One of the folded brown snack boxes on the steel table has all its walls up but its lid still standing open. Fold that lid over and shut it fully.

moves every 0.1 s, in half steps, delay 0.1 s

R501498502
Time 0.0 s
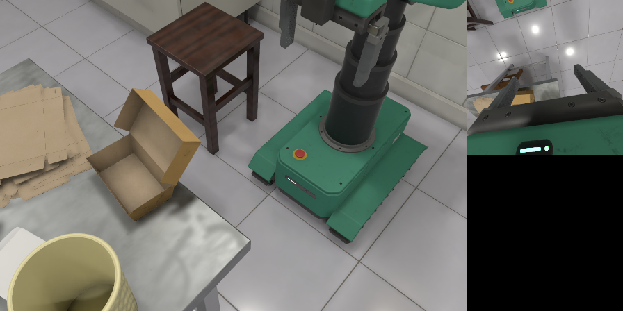C553 R530593361500600499573500432110e549488404

R501498502
R496500498497504500500
R489508496496512501500
R482514495491520502500
R474520491487526503500
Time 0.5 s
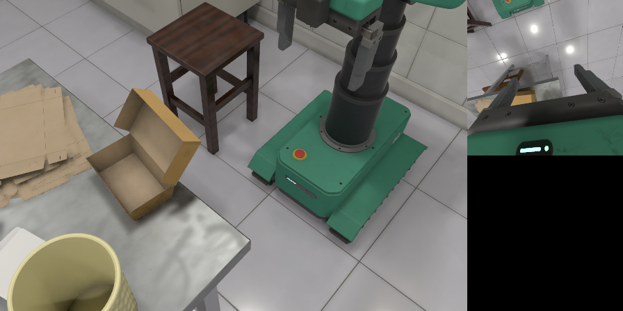C553 R528595360499600497569498428110e548489404

R465524488484532503500
R460528487480538502500
R452532491477544501500
R448534495476550503500e463526519
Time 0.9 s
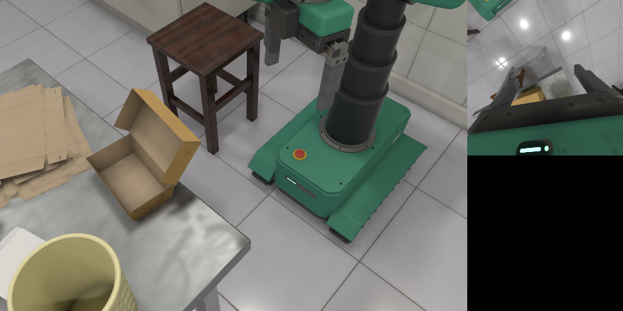C553 R520601358496599485548489413110e543492405

R441534496474554501500
R438530499472556501500
R436530506470558499500
R434528513469558498500
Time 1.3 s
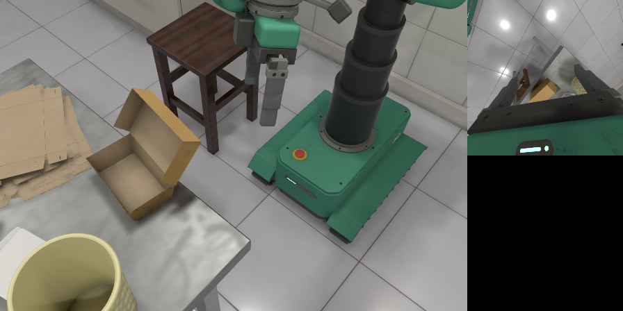C553 R507608357486594469510471405110e536498409

R431522518469556498500
R433518521470556499500
R437516526472554498500
R441510527472548498500e473526524
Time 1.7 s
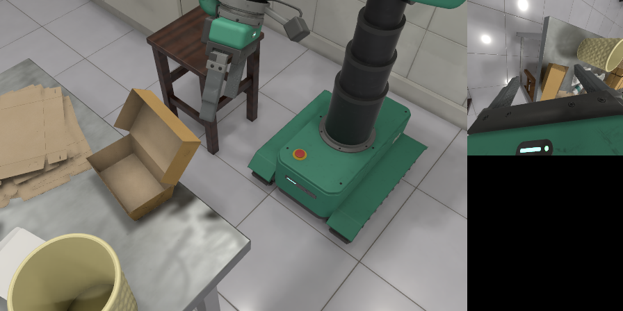C553 R492614361472586457470450419110e528504414

R448506529473542500500
R457504527476536500500
R461502526480532499500e486516515
R470498521484526500500e494510508
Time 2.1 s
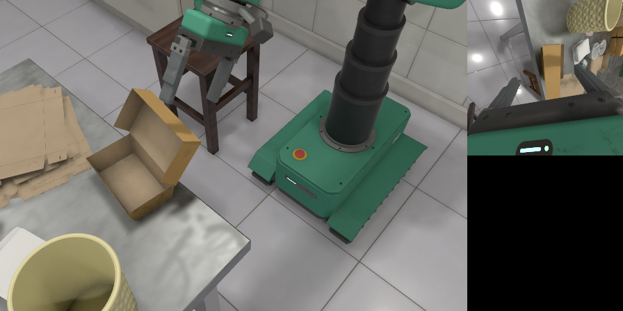C553 R482615366461579452450438439110e522509420

R482498516490518501500e495508504
R488498511494510500500e497506503
Re500502500
hold
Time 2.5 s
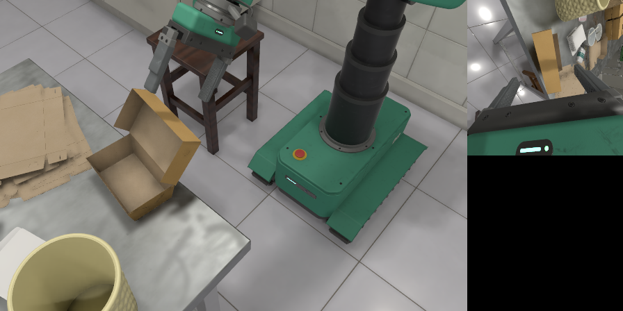C553 R477616369454575451441434453110e520511422

hold
hold
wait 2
R501494502
hold
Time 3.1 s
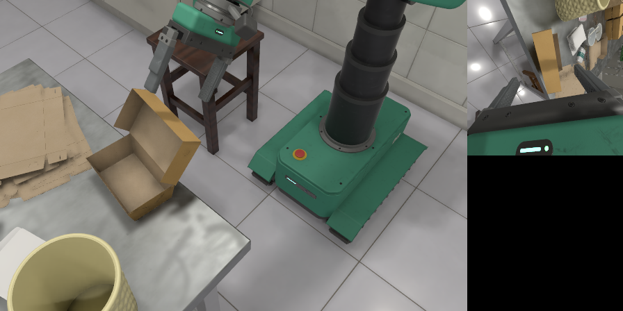C553 R477616369454575452442434453110e521511421

R501496502
hold
hold
R497502497497500503475
R492506494494500505460
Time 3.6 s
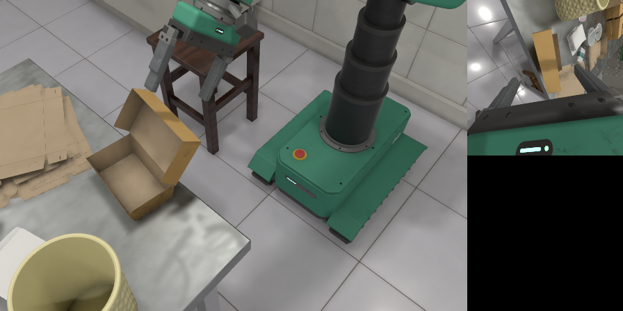C553 R477615369454574451442434453110e521511422

R488512489494500505460
R485516486494500508460
R483518483492500509486
R483520483494500508500e489536481
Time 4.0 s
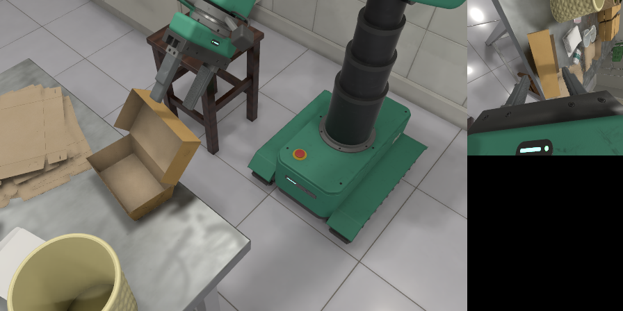C553 R474618367451570448445429456065e518516421

R484518485495500507500e491530481
R485514486495500504500e491526487
R489510491e492518491
R493506492498500501482e495512494
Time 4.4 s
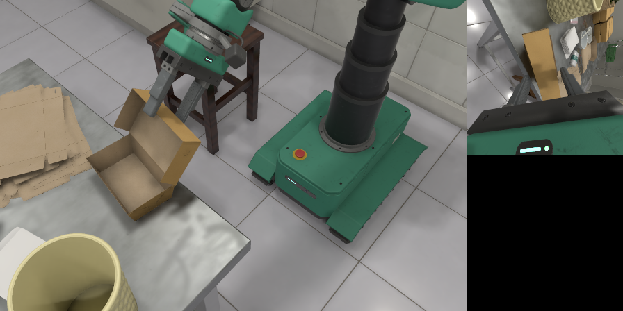C553 R470623363448566446448425459060e516522417

R496502495e498508494
R499502498e499506496
Re498502501
hold
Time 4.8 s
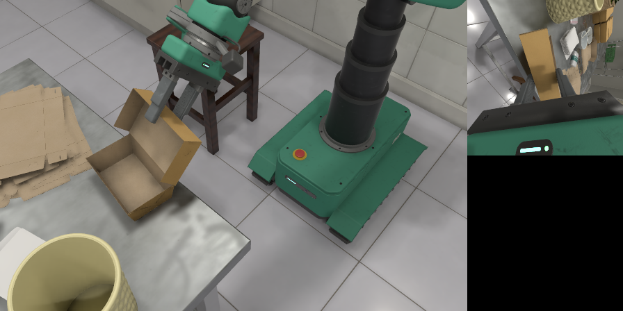C553 R469624362448565445448425459042e515524416

hold
hold
R499496498503500497497
R496494498508500493496
R493492495511500488500
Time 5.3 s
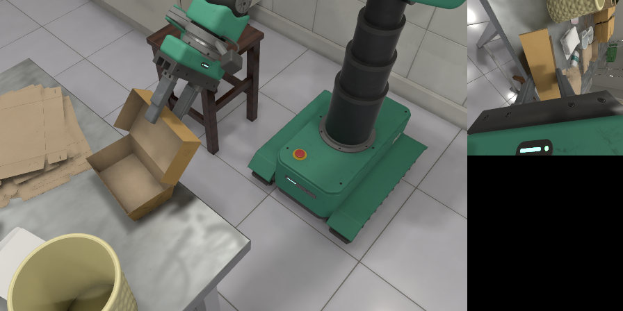C553 R469624362448566446448425459041e515524416

R491492492514500482500
R485492489517500477500
R484490488520500474500
R482490486522500473500
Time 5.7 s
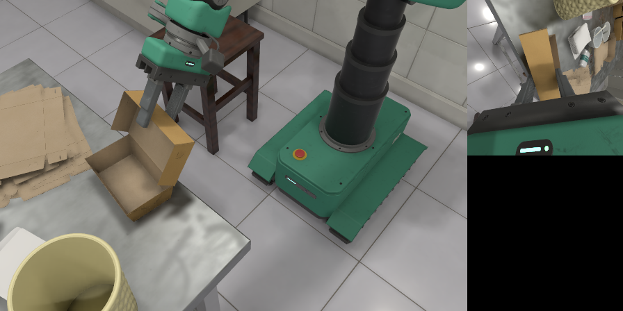C553 R466623360460580455437440450040e513520415

R484492485522500473500
R484494488522500473500
R484498488522500473500
R482498489520500474500
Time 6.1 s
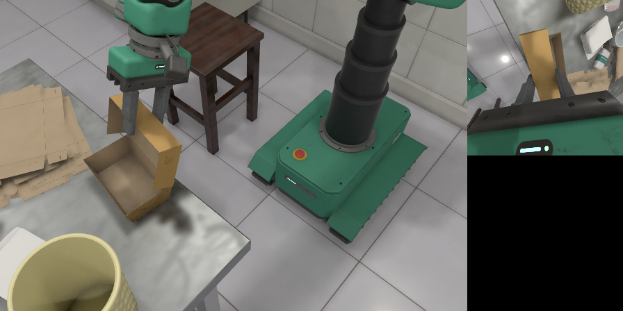C553 R462622357478593469427464442040e509518409

R484498488520500477500
R487502488518500479500
R488502489517500477500
R488502492515500481500e466556476
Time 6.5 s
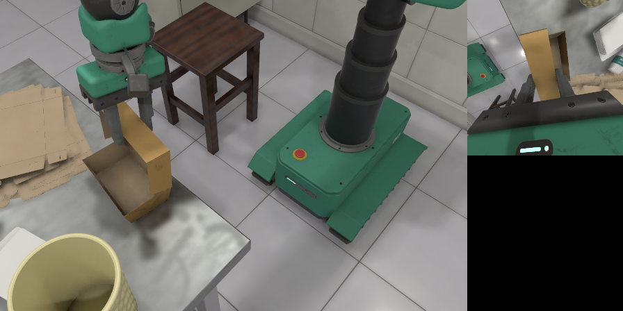C553 R459622354496599484423487438040e502526401

R491504492512500484518
R491502492508500488500
R493502495506500492500
R493502495503500495500
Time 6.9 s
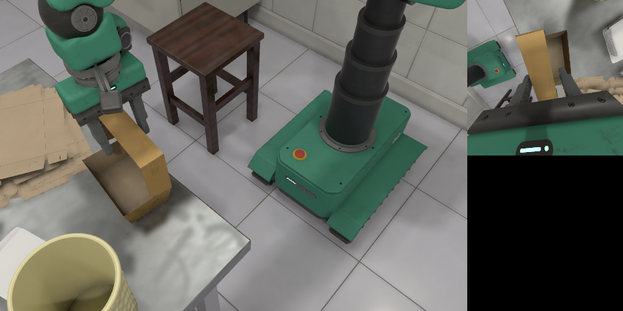C553 R457623352506600493422500437054e495538396

R492502491500500500500
R491504492497500503500
R488500489494500508500
R486502491491500511500
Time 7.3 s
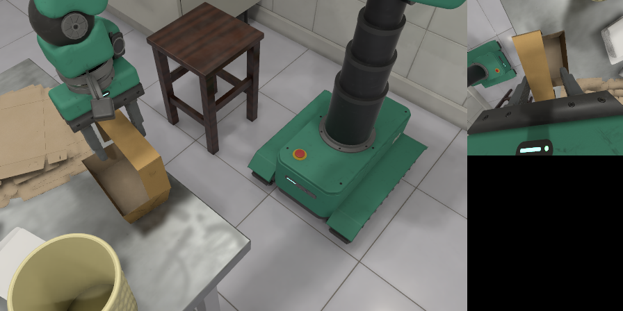C553 R455624351507599493422501437058e494545395

R491504492491500511500
R489506494489502512500
R488506489488500516500
R491510492488500516500
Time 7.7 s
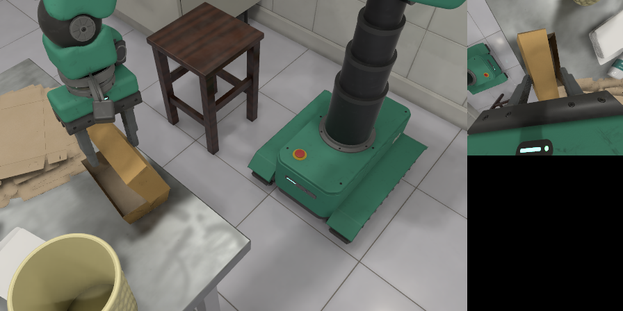C553 R452626349500599487422491438058e495541396

R489514491488500516500
R486512491486500518500
R488514489488500516500
R488514492488500516500
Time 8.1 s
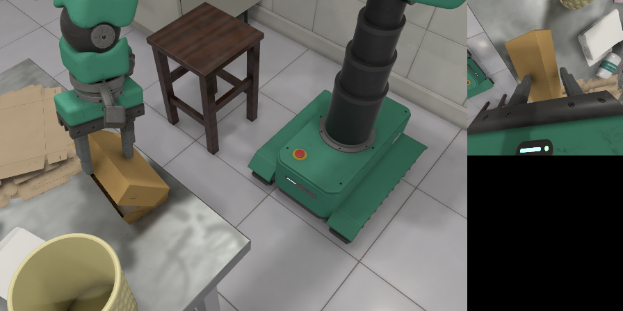C553 R449629346486596476425474440058e497538397

R492520494488500516500
R492516494486500518500
R496516495486500518500
R497508497488500516500
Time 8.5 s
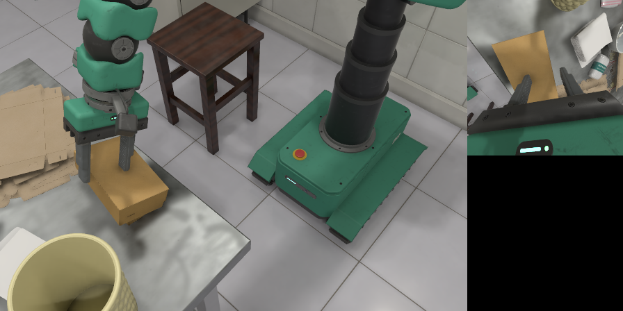C553 R447634344475591467429460443058e499538399

R500506500489500512500
R497502500494500508500
R500504503498502504500
R500504503498502501500
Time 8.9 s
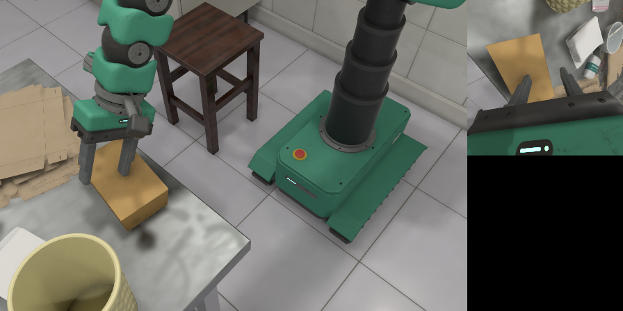C553 R446635344468587462432451446057e501539400

hold
hold
R503492503
R505478506500500500540
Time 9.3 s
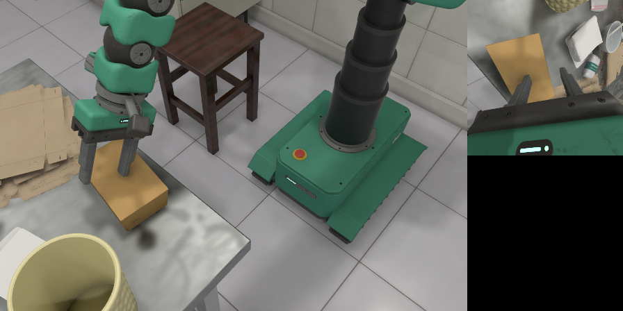C553 R446635344467586461432450446057e501539400

R509452511500500500540
R512432516500500500540
R513418518500500500519
R514414519
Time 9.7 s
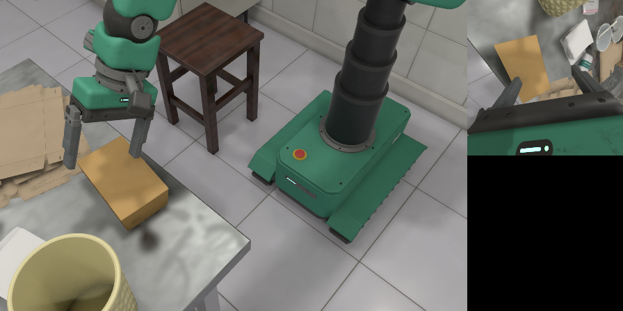C553 R448624346467586461432449447109e503530402

R514424517
R511434512
R507458508
R504474505
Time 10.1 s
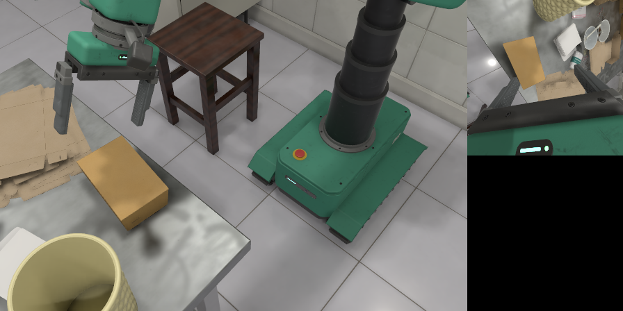C553 R451610350467586461432450447110e507517407

R503486503
R501492502
hold
hold
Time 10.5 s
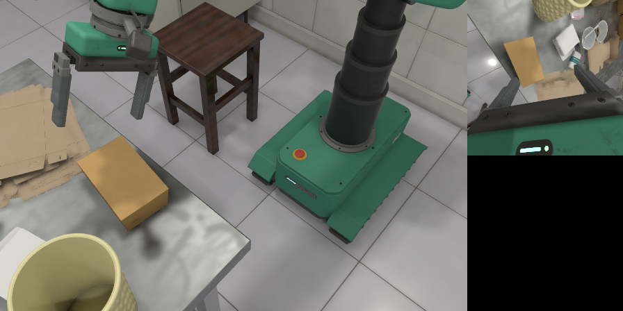C553 R451608350467586461432450446110e508514408

hold
hold
hold
hold
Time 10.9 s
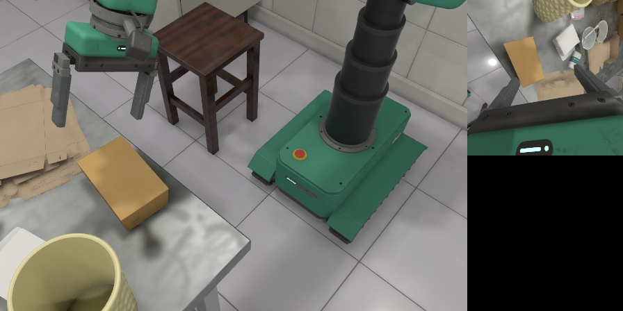C553 R451608350467586461432450446110e508514408

hold
hold
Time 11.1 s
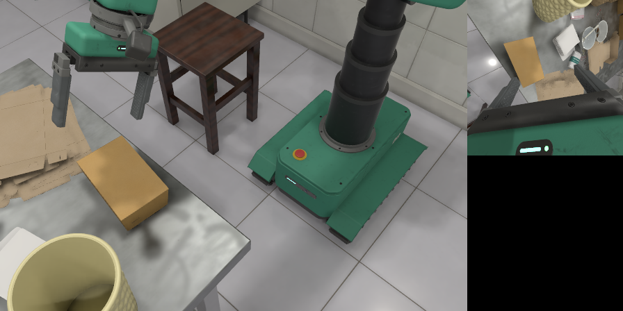C553 R451608350467586461432450446110e508514408

hold
hold
hold
hold
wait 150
done
